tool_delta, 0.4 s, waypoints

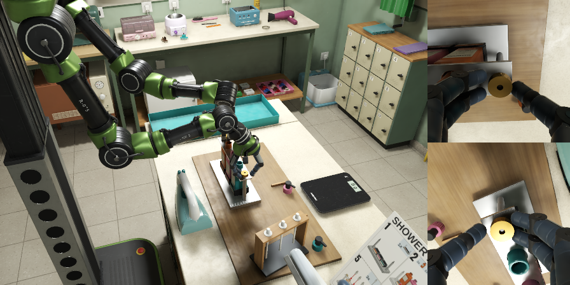R 85 838 957, 0 100 0, -100 0 2, 27, tips 0 -22 145, 12 22 146, -12 22 147. L 18 839 1186, 1 100 0, -14 0 99, 26, tips 0 22 145, 12 -22 146, -12 -21 147. Base. Camera 1006, -2 59 81, 100 3 0

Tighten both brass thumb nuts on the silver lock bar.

R500500500500500500491t500505500i500496500m500495500 L501500500500500500496t500501501i500504501m500505500 B500500500
